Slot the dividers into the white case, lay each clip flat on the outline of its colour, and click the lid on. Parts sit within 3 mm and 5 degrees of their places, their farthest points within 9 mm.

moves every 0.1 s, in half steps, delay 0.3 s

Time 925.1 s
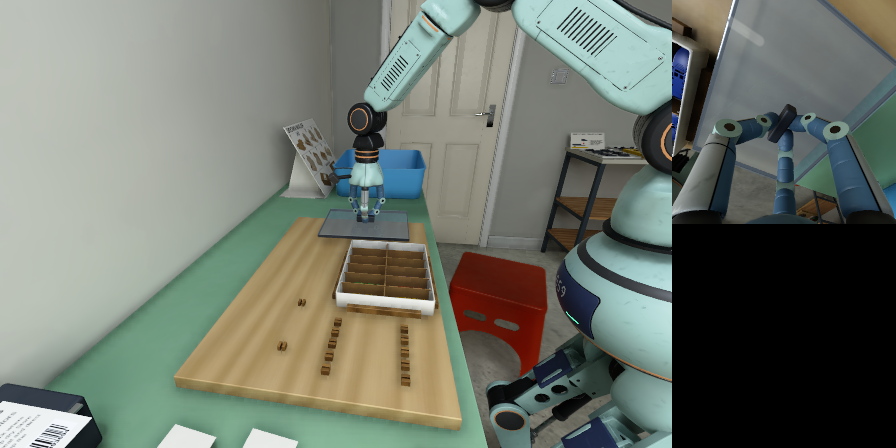C523 R518572449501600500514499599011t500485646i509508645m490508645e569451410

R502492450500458500500
R505496449500458500500
R504496451498458499500
R502498450498458499500
R502500450500458500500
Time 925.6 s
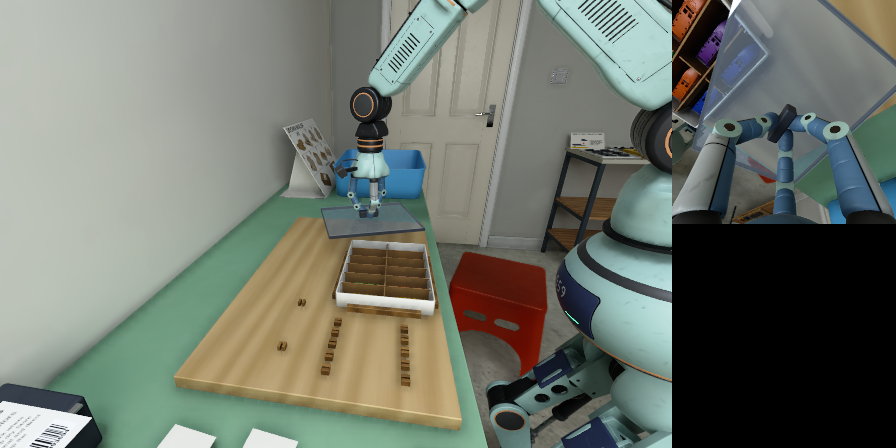C523 R519565435501600501476500597011t500485646i509508645m490508645e573443401

R505500449500456500500i478480481m522480481
R505498449498458499500
R504498451498458499500
R504500451500458500500
R502500450500458500500
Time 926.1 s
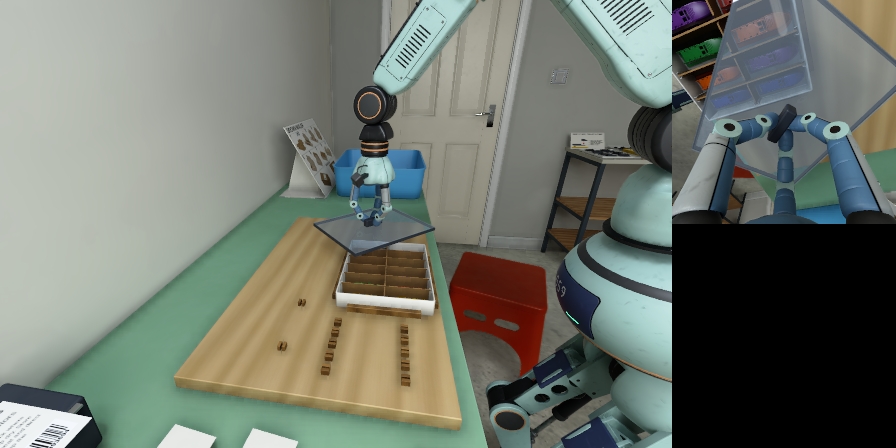C523 R520565421501600500439500579011t500485646i509508645m490508645e574440395

R502500450498458499500
R504502451498458499500
R505506449500458500500i479479481m521479481
R503508448500458500500
R503510448498462499500
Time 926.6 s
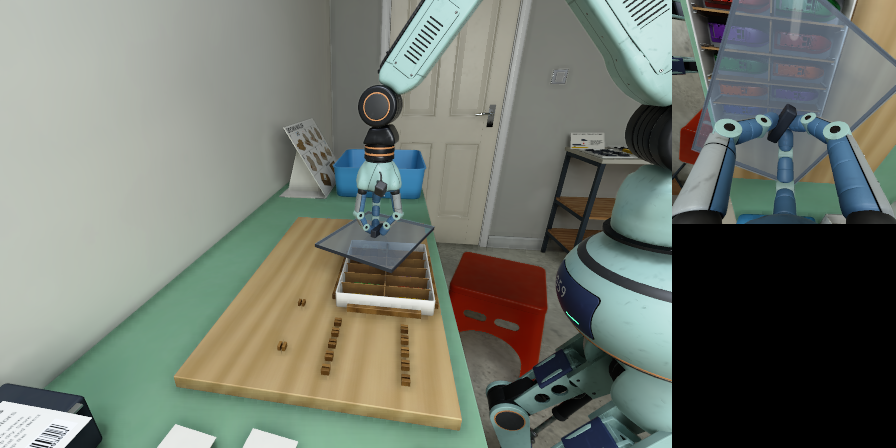C523 R521565408501600500413501549011t500485646i509508645m490508645e575438389

R504516453498474499500
R505520461500486500500
R503514480
Rt500527483i480479482m520479482
hold
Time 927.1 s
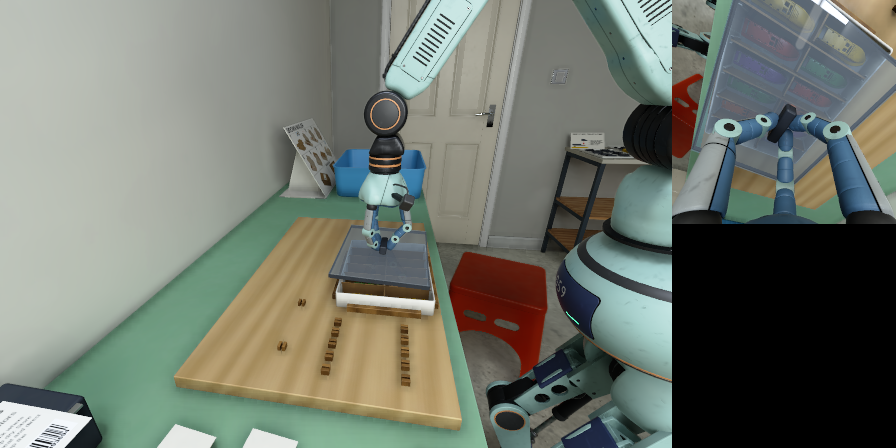C523 R522568395501600500402501520011t500485646i509508645m490508645e574438385

hold
R500498500
hold
R501498498498498499500
R503498499499496497500
R503502499
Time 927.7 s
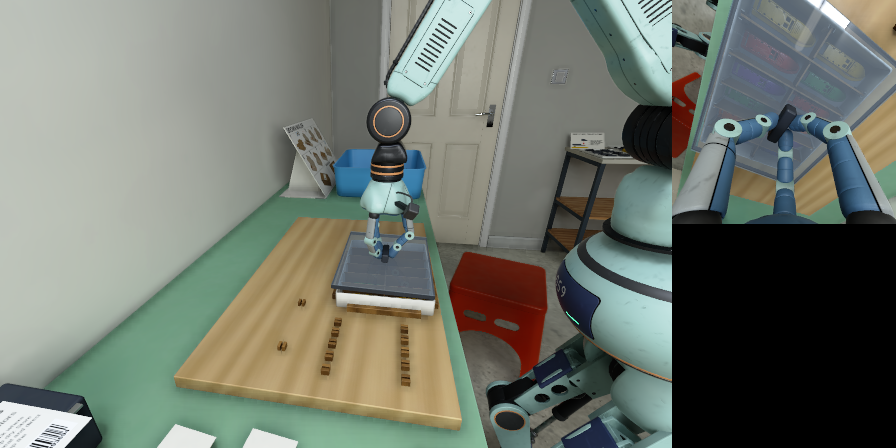C523 R522570393501600500402501518011t500485646i509508645m490508645e573438384

R503510499
R502514501
R500514500t500527482i481479482m519479482
R500512500
hold
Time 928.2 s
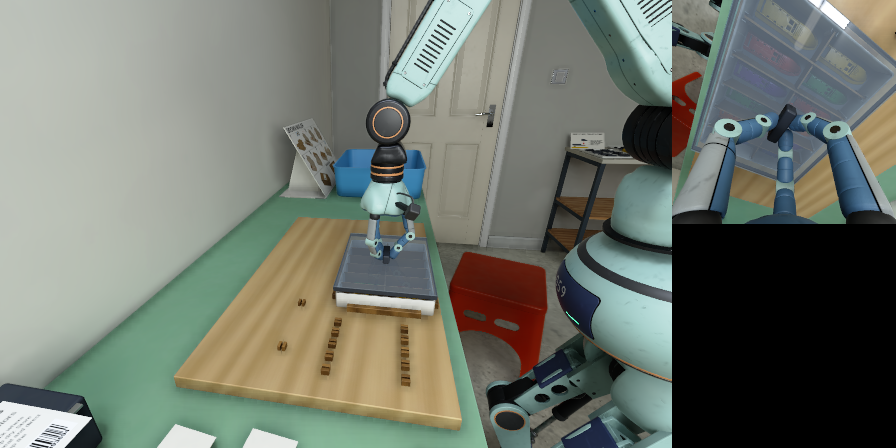C523 R523571392502600500401502516011t500485646i509508645m490508645e572439384

Rt500528482i481478482m520478482
Rt500529481i480478481m521478481
hold
R500502500
R500508500
R500512500
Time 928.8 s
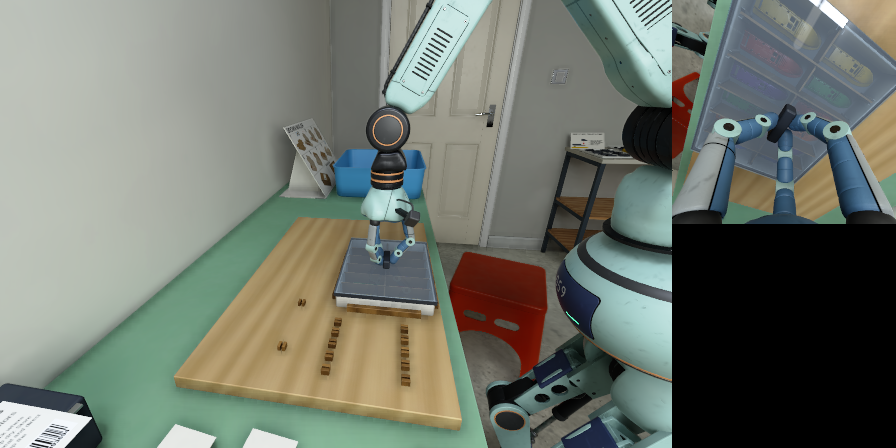C523 R523573392502600500401502516011t500485646i509508645m490508645e570440384

R500516500
R500520500
R500524500t500528483i472482476m528482476
R500526500
R500526500
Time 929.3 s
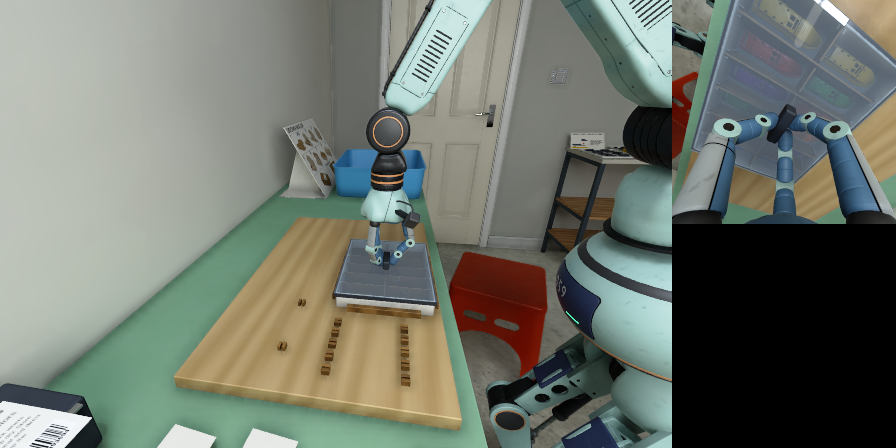C523 R523574392502600500401502516011t500485646i509508644m490508645e570441384

R498526499
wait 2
R498516499
R498506499
R498496499
R498488499
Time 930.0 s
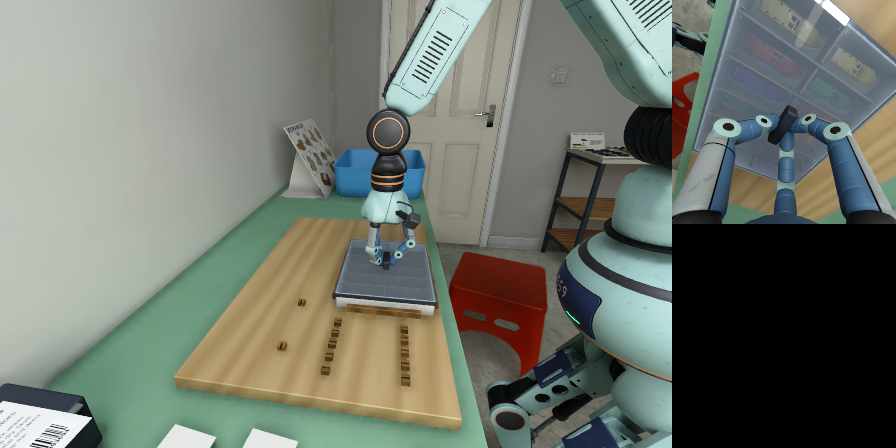C523 R523574392502600500401502516010t500486645i508509644m491509644e570441384

R500488500
hold
hold
hold
R498504499
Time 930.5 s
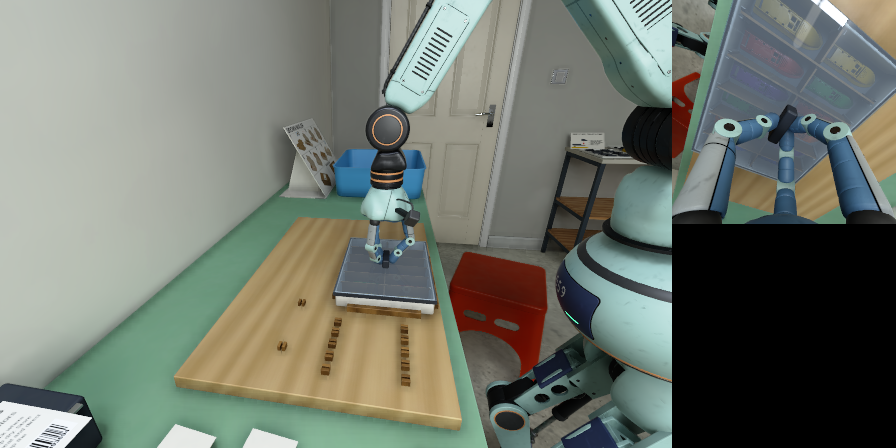C523 R523573392502600500401502516010t500486645i508509644m491509644e571440384

R498510499
hold
hold
hold
R499502502t500514493i486489490m515489490
Rt500499500i499500500m501500500
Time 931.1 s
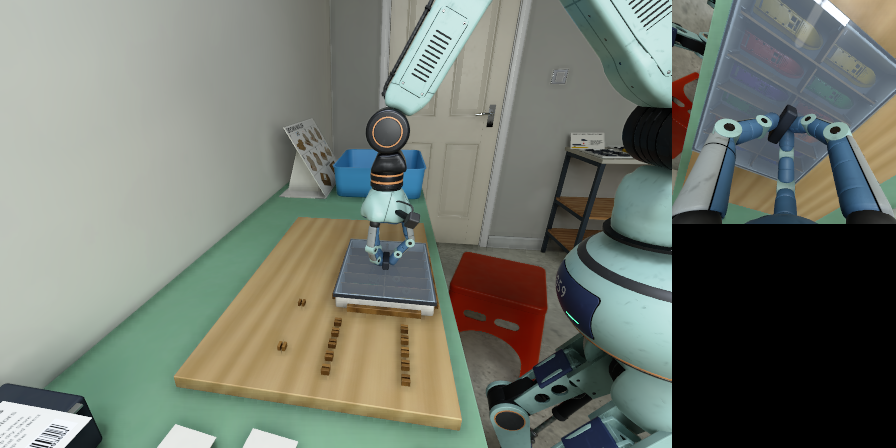C523 R523574392502600500401502516012t500485646i509509645m490509645e570440384

Rt500498500i502501500m498501500
Rt500496500i503502500m497502500
Rt500492500i509504500m491504500
Rt500490500i512504501m488504501
Rt500490501i510502502m491502502
Rt500491501m494501502
R501490498i504500502m496500502
R501472498t500501500i500498500m500498500
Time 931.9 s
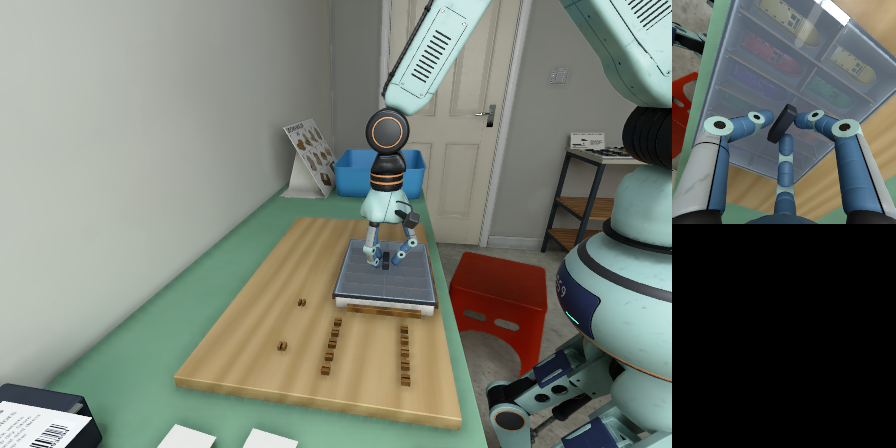C523 R523574392502600500401502516032t500475646i519513645m481513645e570440384

R502452501t500509498i493495497m507495497
R502436501t500515495i485491493m515491493
R507426498t500501500i499499500m501500500
R514424496t500496502i507504503m493504503
R520426496
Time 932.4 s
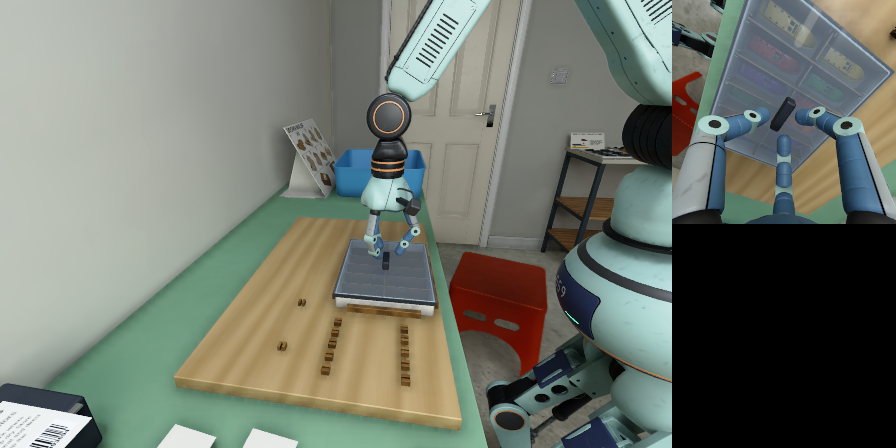C523 R523566392502600500401502516028t500476646i518511645m482510645e574437383

R525432496
R525440496
R520454496
R513472498
R506488500
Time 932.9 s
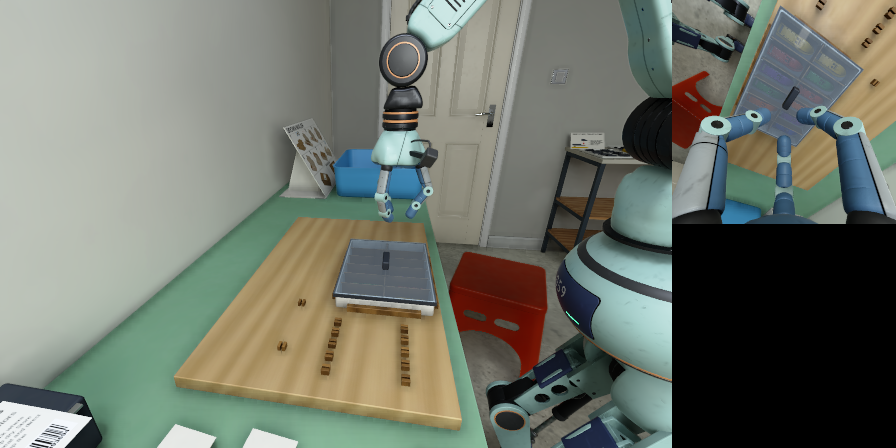C523 R528547391502600500401502516035t500475647i522513647m478513647e589428381

R500498500
hold
hold
hold
hold
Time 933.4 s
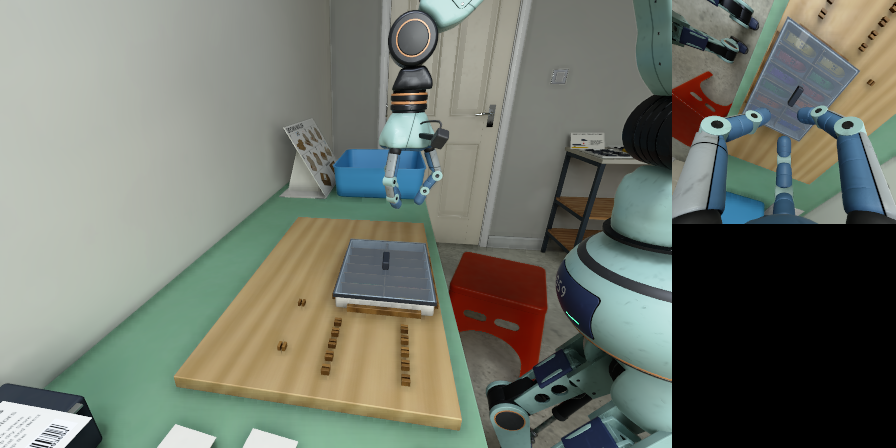C523 R530541391502600500401502516036t500474647i522513647m478513647e595425380

hold
hold
hold
hold
hold
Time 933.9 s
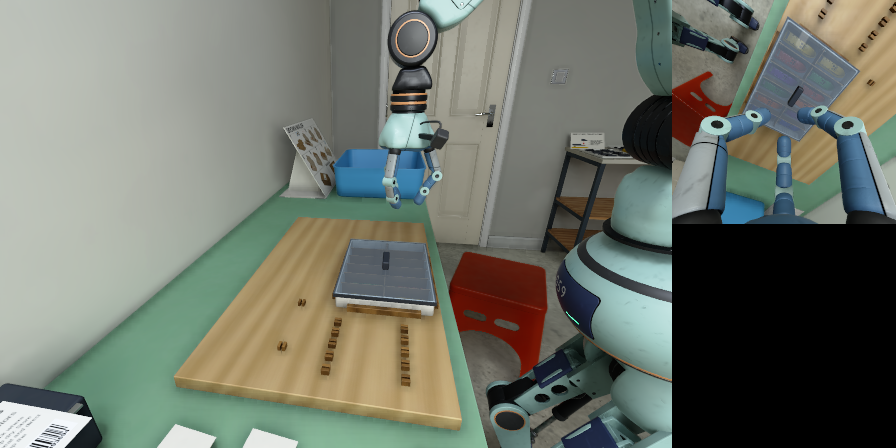C523 R530541391502600500401502516036t500474647i522513647m478513647e595425380

hold
hold
hold
hold
hold
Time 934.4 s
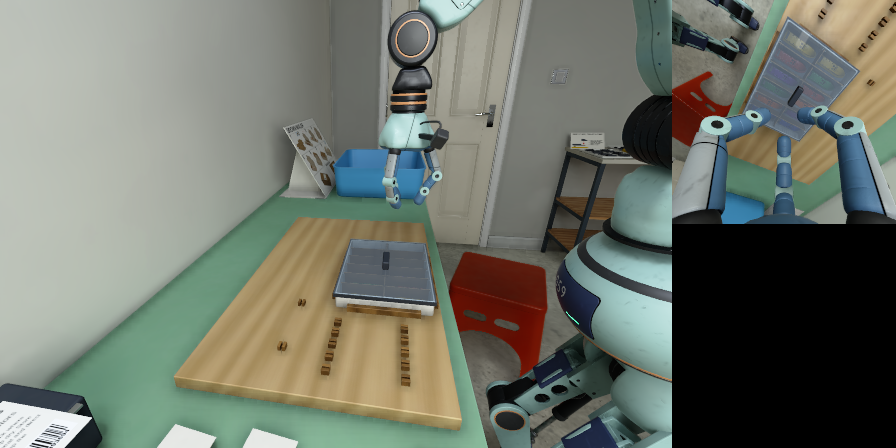C523 R530541391502600500401502516036t500474647i522513647m478513647e595425380

done
